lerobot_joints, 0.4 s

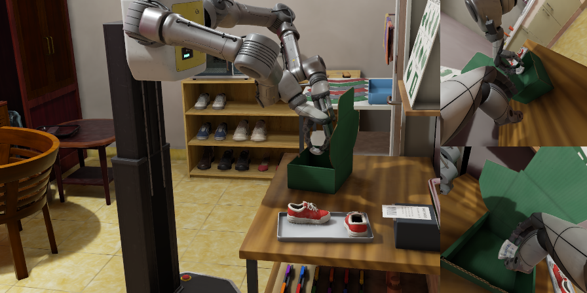R joints 76 22 -107 109 31 -83 123, 555 47 119, 3 -6 -100, 100 -6 3, 37, tips 14 22 134, 25 75 136, 7 75 136, -11 69 131. L joints 43 77 -84 122 33 -6 3, 531 238 153, 38 -13 -92, -18 96 -21, 40, tips 14 -22 134, 25 -79 135, 6 -78 135, -12 -79 131. Torso joints 900. Base. Camera 1006 -1643 673, -41 86 -30, 91 42 -5
{"right_j1.pos": 76.3, "right_j2.pos": 22.0, "right_j3.pos": -106.9, "right_j4.pos": 108.8, "right_j5.pos": 30.7, "right_j6.pos": -83.4, "right_j7.pos": 123.0, "right_grip.pos": 35, "right_thumb_x.pos": 13.9, "right_thumb_y.pos": 22.0, "right_thumb_z.pos": 134.0, "right_index_x.pos": 24.7, "right_index_y.pos": 74.7, "right_index_z.pos": 135.7, "right_middle_x.pos": 6.6, "right_middle_y.pos": 75.1, "right_middle_z.pos": 135.5, "right_ring_x.pos": -11.1, "right_ring_y.pos": 68.5, "right_ring_z.pos": 131.2, "left_j1.pos": 43.2, "left_j2.pos": 77.3, "left_j3.pos": -83.5, "left_j4.pos": 121.7, "left_j5.pos": 32.7, "left_j6.pos": -6.4, "left_j7.pos": 3.3, "left_grip.pos": 39, "left_thumb_x.pos": 13.9, "left_thumb_y.pos": -22.3, "left_thumb_z.pos": 134.4, "left_index_x.pos": 24.6, "left_index_y.pos": -78.8, "left_index_z.pos": 135.2, "left_middle_x.pos": 6.3, "left_middle_y.pos": -78.4, "left_middle_z.pos": 135.5, "left_ring_x.pos": -11.6, "left_ring_y.pos": -79.3, "left_ring_z.pos": 131.4, "t1.pos": 899.9, "forward.pos": 0.0, "left.pos": 0.0, "turn_left.pos": 0.0}

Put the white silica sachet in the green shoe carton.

{"right_j1.pos": 76.2, "right_j2.pos": 22.1, "right_j3.pos": -106.9, "right_j4.pos": 108.8, "right_j5.pos": 30.4, "right_j6.pos": -83.4, "right_j7.pos": 123.2, "right_grip.pos": 32, "right_thumb_x.pos": 13.6, "right_thumb_y.pos": 23.4, "right_thumb_z.pos": 133.4, "right_index_x.pos": 24.7, "right_index_y.pos": 74.6, "right_index_z.pos": 134.8, "right_middle_x.pos": 6.6, "right_middle_y.pos": 73.0, "right_middle_z.pos": 135.5, "right_ring_x.pos": -11.2, "right_ring_y.pos": 68.4, "right_ring_z.pos": 131.2, "left_j1.pos": 43.3, "left_j2.pos": 77.4, "left_j3.pos": -83.7, "left_j4.pos": 121.6, "left_j5.pos": 32.8, "left_j6.pos": -6.1, "left_j7.pos": 3.3, "left_grip.pos": 39, "left_thumb_x.pos": 13.9, "left_thumb_y.pos": -22.4, "left_thumb_z.pos": 134.4, "left_index_x.pos": 24.3, "left_index_y.pos": -79.0, "left_index_z.pos": 135.4, "left_middle_x.pos": 6.3, "left_middle_y.pos": -78.0, "left_middle_z.pos": 135.6, "left_ring_x.pos": -11.6, "left_ring_y.pos": -78.6, "left_ring_z.pos": 131.4, "t1.pos": 899.9, "forward.pos": 0.1, "left.pos": -0.1, "turn_left.pos": 0.0}
